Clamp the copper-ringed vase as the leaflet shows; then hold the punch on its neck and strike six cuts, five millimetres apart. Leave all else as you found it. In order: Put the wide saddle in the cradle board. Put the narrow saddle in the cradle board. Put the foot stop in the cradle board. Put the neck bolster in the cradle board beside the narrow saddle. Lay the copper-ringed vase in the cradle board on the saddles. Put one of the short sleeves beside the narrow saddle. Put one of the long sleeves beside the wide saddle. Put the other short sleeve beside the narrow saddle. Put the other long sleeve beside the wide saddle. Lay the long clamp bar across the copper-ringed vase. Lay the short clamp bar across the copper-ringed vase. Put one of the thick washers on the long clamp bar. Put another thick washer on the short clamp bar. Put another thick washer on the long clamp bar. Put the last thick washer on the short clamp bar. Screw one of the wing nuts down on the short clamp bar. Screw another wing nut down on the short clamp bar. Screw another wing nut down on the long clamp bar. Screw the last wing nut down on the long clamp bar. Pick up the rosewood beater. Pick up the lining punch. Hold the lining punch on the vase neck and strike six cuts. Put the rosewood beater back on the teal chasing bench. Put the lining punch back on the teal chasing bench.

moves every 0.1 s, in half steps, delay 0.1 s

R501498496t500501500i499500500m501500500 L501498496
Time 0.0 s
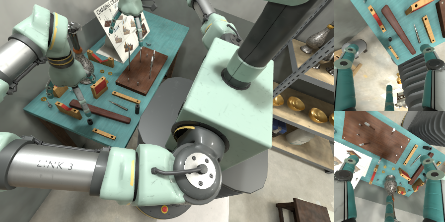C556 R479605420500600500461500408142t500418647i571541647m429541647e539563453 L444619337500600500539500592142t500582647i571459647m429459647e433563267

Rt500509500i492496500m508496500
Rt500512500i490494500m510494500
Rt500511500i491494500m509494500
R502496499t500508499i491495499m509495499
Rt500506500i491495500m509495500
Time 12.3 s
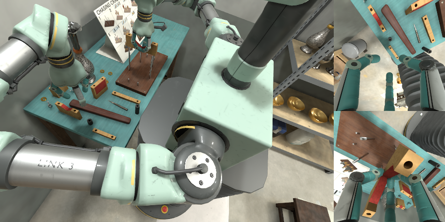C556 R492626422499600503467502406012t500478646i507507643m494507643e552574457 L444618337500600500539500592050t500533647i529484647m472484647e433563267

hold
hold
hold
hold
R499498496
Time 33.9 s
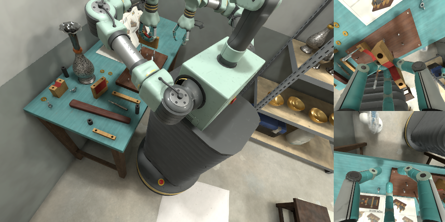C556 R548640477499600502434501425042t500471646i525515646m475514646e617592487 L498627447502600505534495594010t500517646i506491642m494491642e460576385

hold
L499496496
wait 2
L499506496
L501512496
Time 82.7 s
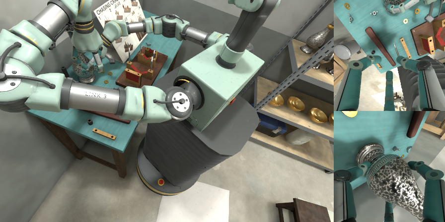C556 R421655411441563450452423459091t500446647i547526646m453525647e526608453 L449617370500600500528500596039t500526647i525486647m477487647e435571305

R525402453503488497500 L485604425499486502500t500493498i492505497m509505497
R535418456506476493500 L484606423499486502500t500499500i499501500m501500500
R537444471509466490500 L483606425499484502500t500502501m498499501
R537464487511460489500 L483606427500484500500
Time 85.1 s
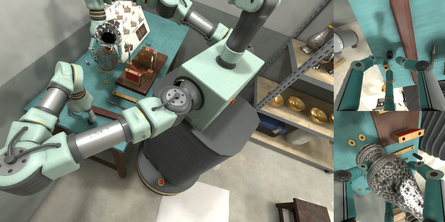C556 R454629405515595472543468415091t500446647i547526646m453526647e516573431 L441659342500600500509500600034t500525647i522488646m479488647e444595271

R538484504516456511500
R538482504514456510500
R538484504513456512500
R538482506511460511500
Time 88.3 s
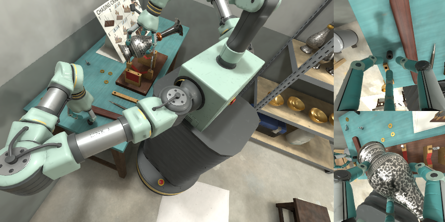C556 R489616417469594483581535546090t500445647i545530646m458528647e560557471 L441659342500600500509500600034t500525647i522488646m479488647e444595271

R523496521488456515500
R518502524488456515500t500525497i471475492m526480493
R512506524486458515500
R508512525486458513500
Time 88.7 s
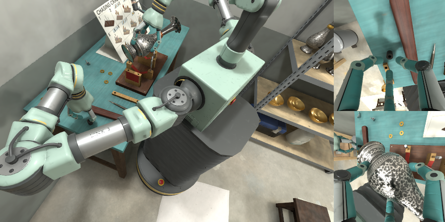C556 R492617420467589469563546562090t500444647i545529647m458527647e569565479 L441659342500600500509500600034t500525647i522488646m479488647e444595271

R503514526486458513500t500524497i472475492m525480493
R499520527485456510500
R497520526485458510500
R495520526485458508500t500526497i472475492m524480493
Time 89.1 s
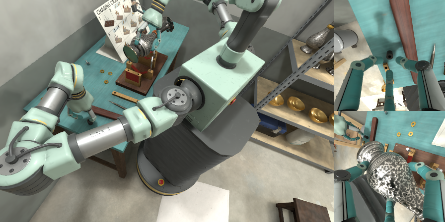C556 R492620424471584453543555571090t500443647i546528647m458526647e572575483 L441659342500600500509500600034t500525647i522488646m479488647e444595271

R498522522487466509500
R500526516490474506500
R501524511493484504500t500525497i473474492m522479493
R503514505
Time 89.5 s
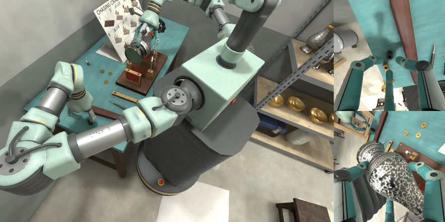C556 R492624427478579442527562574090t500443647i546528647m458526647e572583484 L441659342500600500509500600034t500525647i522488646m479488647e444595271

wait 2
Ri474475492m521481494
hold
R503508503
R505528505500502500500m520480494
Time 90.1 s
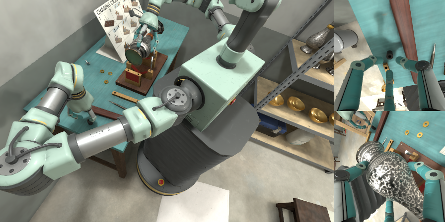C556 R492626428479578441525563574090t500442646i546526647m458525647e571585484 L441659342500600500509500600034t500525647i522488646m479488647e444595271

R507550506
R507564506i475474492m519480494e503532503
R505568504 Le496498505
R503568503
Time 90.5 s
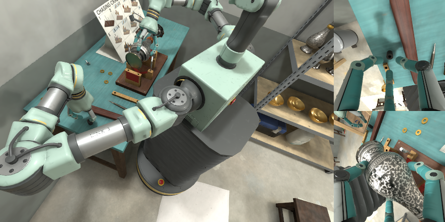C556 R492633429478578441526563574090t500442646i545526647m458524647e572589485 L441659342500600500509500600034t500525647i522488646m479488647e444595271

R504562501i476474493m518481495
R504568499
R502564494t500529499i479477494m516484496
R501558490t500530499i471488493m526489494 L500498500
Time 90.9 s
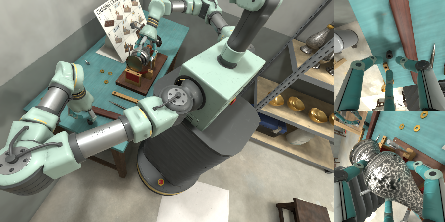C556 R492642430477576439525565572091t500436645i545521647m457520646e573594486 L442659342500600500509500600034t500525647i522488646m479488647e444595271

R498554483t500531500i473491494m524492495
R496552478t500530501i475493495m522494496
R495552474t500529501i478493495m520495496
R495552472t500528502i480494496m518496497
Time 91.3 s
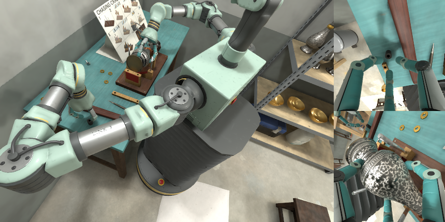C556 R492645431474571435523570568092t500432643i543519647m458518646e575599486 L442659342500600500509500600034t500525647i522488646m479488647e444595272

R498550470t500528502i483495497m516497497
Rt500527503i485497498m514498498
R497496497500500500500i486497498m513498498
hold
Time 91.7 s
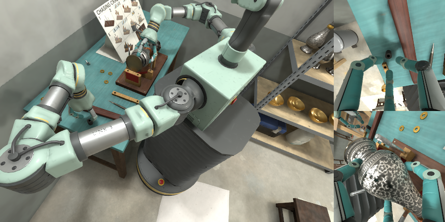C556 R492646431473571435523571567092t500429643i541520646m459518646e575600486 L442659342500600500509500600034t500525647i522488646m479488647e444595272

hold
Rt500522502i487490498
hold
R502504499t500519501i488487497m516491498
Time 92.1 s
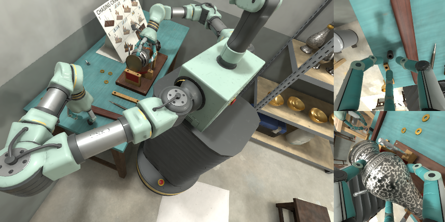C556 R491645430473568432522573565091t500436645i540526647m457524646e576601486 L441659341500600500509500600034t500525647i522488646m479488647e444595271

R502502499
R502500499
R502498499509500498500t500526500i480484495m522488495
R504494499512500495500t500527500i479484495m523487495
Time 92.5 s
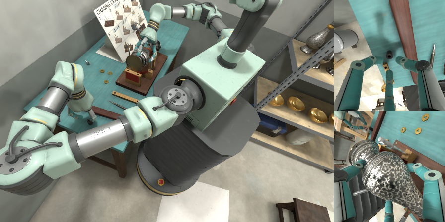C556 R491645431473569433522573565091t500435645i541525647m458523646e576601486 L441659342500600500509500600034t500525647i522488646m479488647e444595271

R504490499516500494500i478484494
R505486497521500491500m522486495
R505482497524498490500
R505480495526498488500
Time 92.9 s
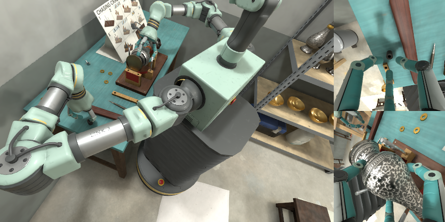C556 R492643431474573436524568569091t500436646i541525647m459524646e575597486 L441659342500600500509500600034t500525647i522488646m479488647e444595271

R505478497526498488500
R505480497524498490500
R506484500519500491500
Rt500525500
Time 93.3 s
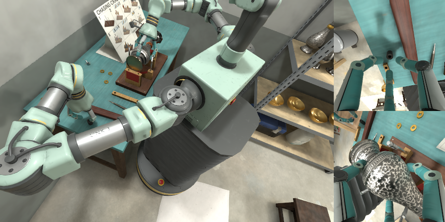C556 R492640431479582446527558577091t500436646i541525647m459524647e571589485 L441659342500600500509500600034t500525647i522488646m479488647e444595271

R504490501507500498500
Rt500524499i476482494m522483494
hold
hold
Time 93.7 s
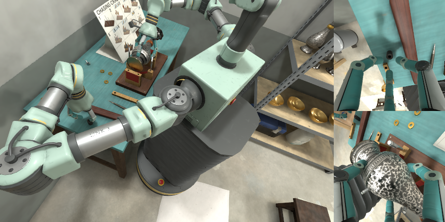C556 R492640431482585451528553580091t500437646i542526647m460525647e570586484 L441659342500600500509500600034t500525647i522488646m479488647e444595271

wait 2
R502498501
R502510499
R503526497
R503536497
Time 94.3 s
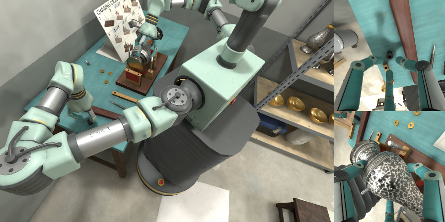C556 R492640431482585451528553580091t500437646i542526647m460525647e569586484 L441659342500600500509500600034t500525647i522488646m479488647e444595271

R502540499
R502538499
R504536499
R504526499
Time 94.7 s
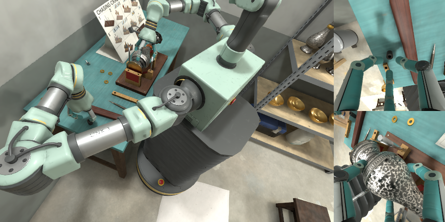C556 R492647430482585451528553580091t500437646i542526647m460525647e569591484 L441659342500600500509500600034t500525647i522488646m479488647e444595271

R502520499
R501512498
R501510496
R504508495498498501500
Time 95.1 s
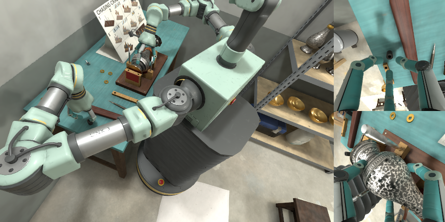C556 R492652430482585451528553580091t500437646i542526647m460525647e569593484 L441659342500600500509500600034t500525647i522488646m479488647e444595271

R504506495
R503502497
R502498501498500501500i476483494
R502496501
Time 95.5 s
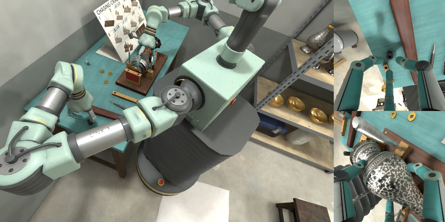C556 R492654429482585450527553580091t500437646i542526647m460525647e568595484 L441659342500600500509500600034t500525647i522488646m479488647e444595271

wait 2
R502498499t500512500i487491498m512491498
Rt500499500i500500501m501500500
Rt500498500i501501500m499501500
Rt500497500i502501500m498501500
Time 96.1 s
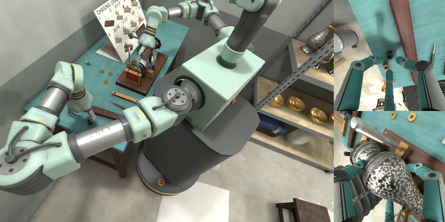C556 R492654429481584449527554580093t500436646i542528647m458526647e568595484 L441659342500600500509500600034t500525647i522488646m479488647e444595271

Rt500497500i503501500m497501500
Rt500494500i510504500m490505500
Ri512505500m486507500
Rt500495500m489505499
Rt500500501i505501499m494502499
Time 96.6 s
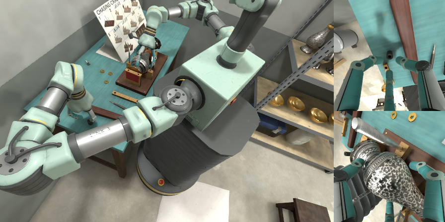C556 R492654429481584449527554580110t500430646i551531647m449531647e568595484 L441659342500600500509500600034t500525647i522488646m479488647e444595271

hold
Rt500503500
hold
Rt500502500
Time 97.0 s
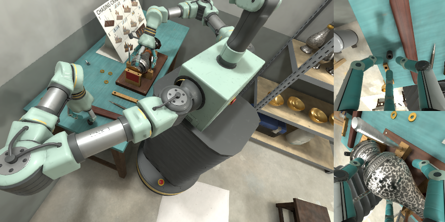C556 R492654429481584449527554580117t500430646i556532646m443533646e568595484 L441659342500600500509500600034t500525647i522488646m479488647e444595271

Rt500502500
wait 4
R504498501
Rt500501501
hold
hold
R502476499 L502496501
R501450496
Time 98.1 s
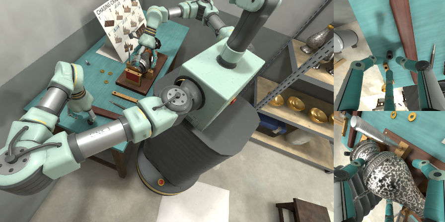C556 R492654429481584449527554580117t500431647i556532646m443533646e569596484 L441659342500600500509500600034t500525647i522488646m479488647e444595271

R500412494t500499500
R504394495502500501500t500505499i496498500m505497500 L502496501
R530398512507500498500t500513499i489494500m511493500e521426499
R560418537514500495500i489494500m511493500
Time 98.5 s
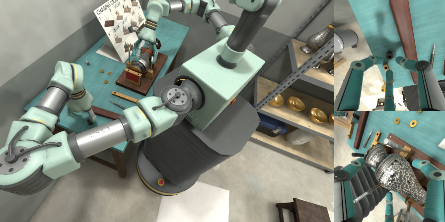C556 R492643429481584449527554580115t500432647i555532646m444532646e569589484 L441659342500600500509500600034t500525647i522488646m479488647e444595271

R589444562521500493500t500509500i489494500m511494500 L504496501
R604460576523500492500t500505500i489494500m511494500
R608472581525500490500t500505500i490494500m511494500
R610474584526500488500t500506500i490494500m511494500
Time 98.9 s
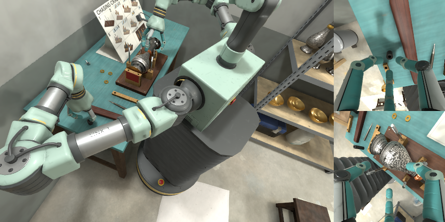C556 R504632437484589458529545585085t500446646i542525646m458524646e580578486 L441659342500600500509500600034t500525647i522488646m479488647e444595272

R608476581526500488500t500508500i490494500m510494500
R608476581526500488500t500512500i490494500m510494500
R608476581525500490500t500512500i490494500m510494500
R610476582525500490500t500512500i492495500m505497500e595472487
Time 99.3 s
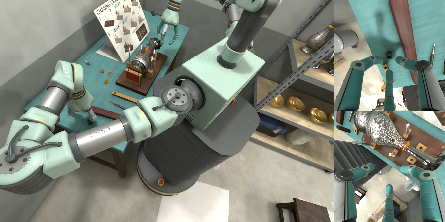C556 R522628452489595472531530590060t500455646i530518646m470517646e597572486 L441659342500600500509500600034t500525647i522488646m479488647e444595272

R610476582525500490500t500511500i496498500m504498500
R610478582526500488500t500511500i497498500m503498500
R605478578526500488500t500502500i495497499m505497499
R600478575525500490500t500508497i485491494m515491494
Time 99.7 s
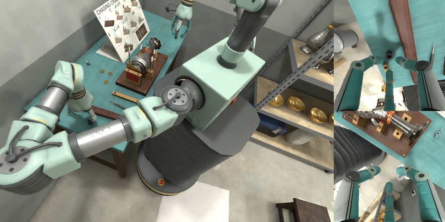C556 R540624466494599486532516593040t500470646i523513646m477513646e614568483 L441659342500600500509500600034t500525647i522488646m479488647e444595272

R583482562521500491500t500501500i499499500m501499500
R563486548517500492500t500509498i493496497m507496497
R538492529t500499502i508504503m493504503
R519494514t500500501
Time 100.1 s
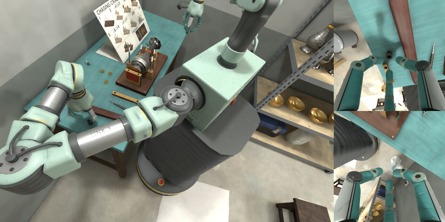C556 R555621477499600498533502594025t500475645i516509644m484509644e626568480 L441659342500600500509500600034t500525647i522488646m479488647e444595272

hold
Ri503502501m497502501
hold
hold
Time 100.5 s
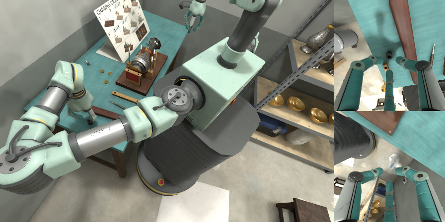C556 R557621479500600500533500594033t500475646i522512646m479512646e628568480 L441659342500600500509500600034t500525647i522488646m479488647e444595272

hold
L502518499499500502500
L503538497
L503554497
L501554498
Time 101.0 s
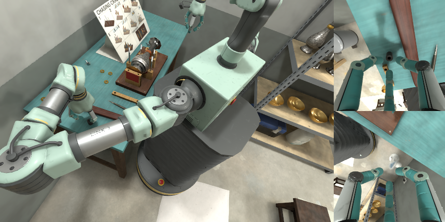C556 R557621479500600500533500594034t500475646i522512646m478512646e628568480 L441663342500600500509500600034t500525647i522488646m479488647e444596272

L501546498
L502534499
L502518499
hold
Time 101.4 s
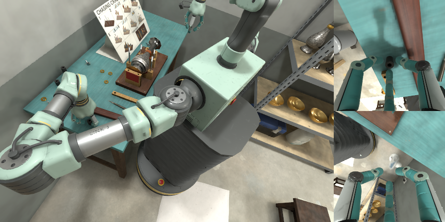C556 R557621479500600500533500594034t500475646i522512646m478512646e628568480 L441671342500600500509500600034t500525647i522488646m479488647e443598273

hold
hold
Lt500491500i493504500m508505500
Lt500488500i490505500m511506500
L502498499t500488500i489506500m511506500
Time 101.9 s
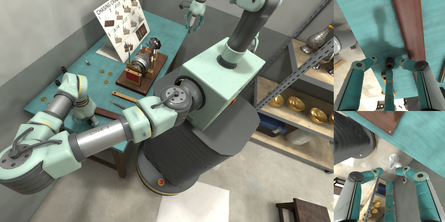C556 R557621479500600500533500594034t500475646i522512646m478512646e628568480 L441671342500600500509500600027t500521647i519490647m482490647e443598273

Lt500497499i496502499m504502498
Lt500493496i491505495m510506494
Lt500488493i484509490m516510489
Lt500486493i483510489m518511489
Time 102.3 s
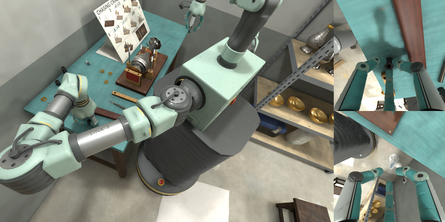C556 R557621479500600500533500594034t500475646i522512646m478512646e628568480 L441671342500600500509500600016t500515647i514492647m486492647e443598273

Lt500487493i483509490
hold
Li484508491
hold
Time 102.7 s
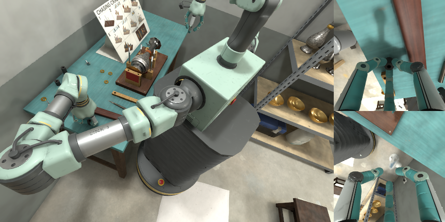C556 R557621479500600500533500594034t500475646i522512646m478512646e628568480 L441671342500600500509500600015t500515646i514493646m486492647e443598273

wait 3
L500498500
hold
hold
L500498500
hold
hold
L501476498
R504498499 L502452499
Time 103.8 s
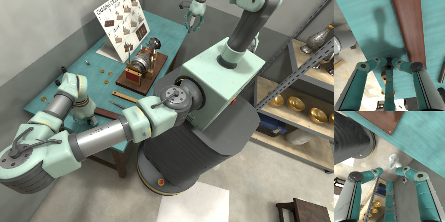C556 R557621479500600500533500594034t500475646i522512646m478512646e628568480 L441671342500600500509500600015t500515646i514493646m486492647e443598273

L502418499500504500500i483507491m518511489
L507400504500508500500
L521400529500516500500
L540414559500522500500
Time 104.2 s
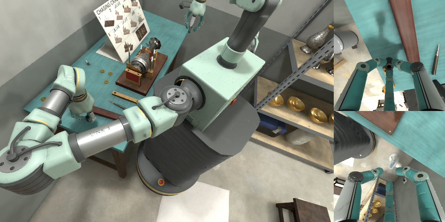C556 R558621479500600500533500594034t500475646i522512646m478512646e628568480 L441661342500600500511500599015t500514646i513492646m486492647e444596272

L557436586500528500500e452464599
L566452601498528499500e446468620
L570460606498528499500e450468636
L572462607500526500500e459472642
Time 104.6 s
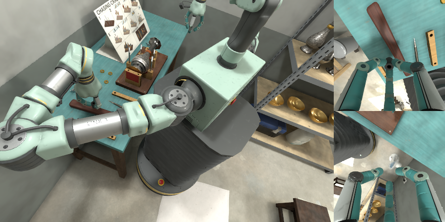C556 R558621479500600500533500594034t500475646i522512646m478512646e628568480 L449649354499600500525500597015t500514646i513492646m486492647e438590285

L572464607501526498500
L573464605501526498500
L570464606501526498500
L570462606500526500500
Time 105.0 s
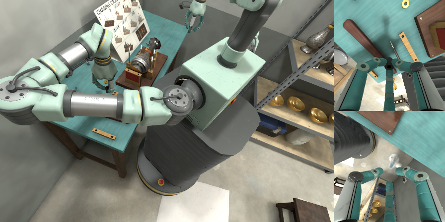C556 R558621479500600500533500594034t500475646i522512646m478512646e628568480 L461643372500600499539501592015t500514646i513492646m486492647e432586309

L570462606502526501500
L573462605502526501500
L573464605502526499500
L573462605501526498500
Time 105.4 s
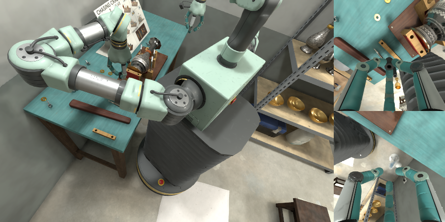C556 R558621480500600500533500594034t500475646i522512646m478512646e628568480 L473637391499600499553501585015t500514646i513492646m486492647e433581334

L570464606501526498500
L570462606500526500500
L569464604500526500500
L569462604502526501500
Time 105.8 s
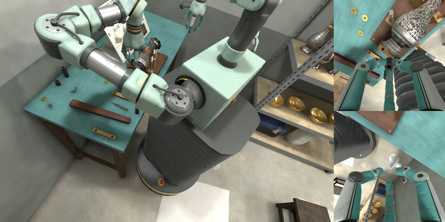C556 R558621480500600500533500594034t500475646i522512646m478512646e628568479 L485631409500600499565501576015t500514646i513492646m486492647e440575356

L569462604502526499500
L571462604502526499500
L571464604500528500500
L568470599500528500500
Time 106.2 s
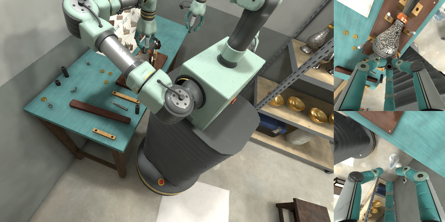C556 R558621480500600500533500594034t500475646i522512646m478512646e628568479 L497625427500600499576501565015t500514646i513492646m486492647e452569373

L558496584502528501500
L545526564502526499500
L525550536502520499500
L510554515
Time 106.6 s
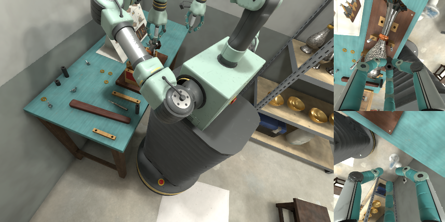C556 R558621480500600500533500594034t500475646i522512646m478512646e628568480 L507623443500600499586501552015t500514646i513492646m486492647e466567386

L502538501502506501500
hold
Lt499488494
hold
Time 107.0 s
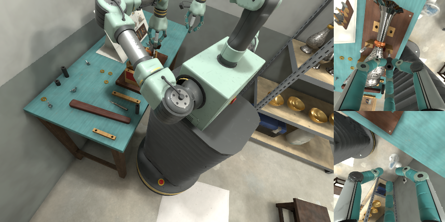C556 R558621479500600500533500594034t500475646i522512646m478512646e628568480 L508631445500600499588501547015t500514646i513492646m486492647e467571389

hold
hold
hold
R497496495 L499498496
R498496493 L498498493
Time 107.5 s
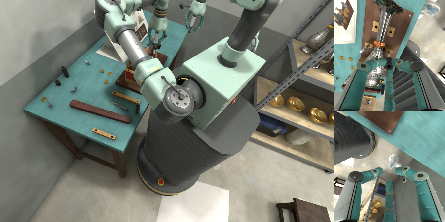C556 R558621480500600500533500594034t500475646i522512646m478512646e628568480 L508631445500600499588501547015t500514646i513492646m486492647e467572389

hold
hold
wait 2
L501504496
L503510497e500520506
